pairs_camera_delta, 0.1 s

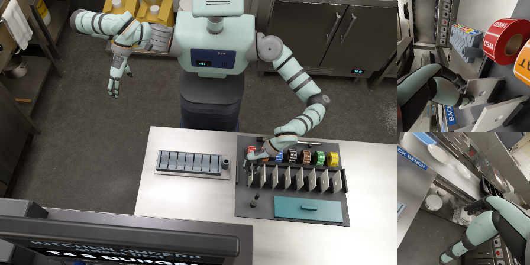R -260 -163 1115, 0 50 87, -45 77 -44, 81, tips 13 -10 103, 18 89 104, 3 90 105. L 206 152 1255, -5 88 48, 100 8 -4, 2, tips 13 -32 105, 20 -46 106, 6 -46 105. Base. Camera 1249, 0 -50 -87

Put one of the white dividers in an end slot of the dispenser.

R: position x=+0 y=+0 z=+0 | L: position x=+0 y=+0 z=+0 grip=-2 thumb thumb_x=+0 thumb_y=-4 thumb_z=-2 index index_x=+0 index_y=+3 index_z=-1 middle middle_x=+0 middle_y=+2 middle_z=-1 | base forward=+0 left=+0 turn_left=+0.0
